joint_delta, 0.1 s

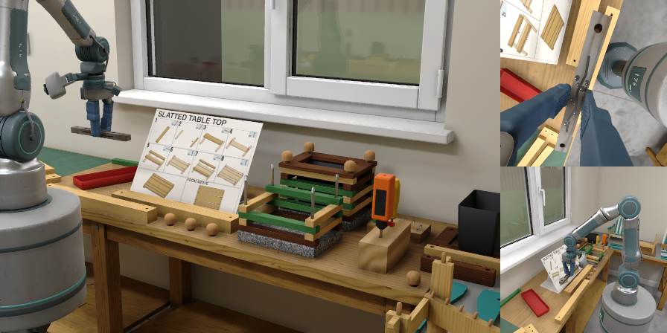R joints 9 3 129 0 48 -79, 394 -56 231, -1 0 -100, -94 34 1, 22. Torso joints 133. Base. Camera -1361 -909 647, 94 20 -27, 21 -98 0

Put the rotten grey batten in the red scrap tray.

R500500500501500499489 B518547500
